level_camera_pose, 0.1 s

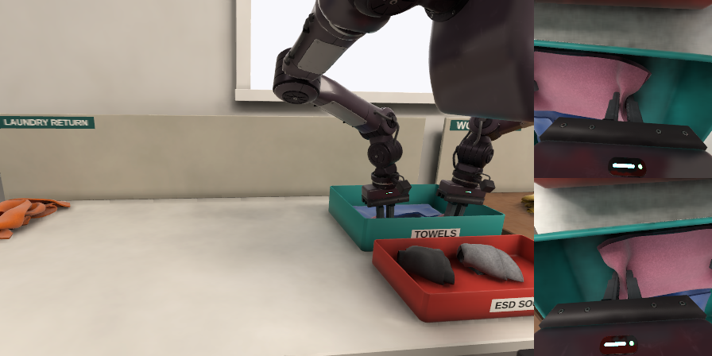R 520 356 892, -14 99 4, -98 -13 -12, 12. L 329 355 870, 13 99 7, -99 14 -10, 12. Base. Camera 1210, 0 25 97, 100 -2 0
R630589473486599504402487488012 L582589468513599507401514490012 B500500500

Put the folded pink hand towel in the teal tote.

R631589473488599504401488488007 L581589467512599507401512490006
